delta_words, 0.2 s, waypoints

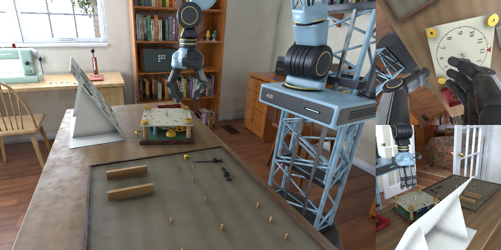R 1 241 889, -1 100 0, -99 -1 16, 36, tips 0 -31 176, 30 29 178, 0 29 178, -30 29 178. Base. Camera 396, 1 38 93, 100 -2 0

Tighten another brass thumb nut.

R right 1 near 11 ccw 25 close 1t500500500i500500500m500500500r500500500 B500500500
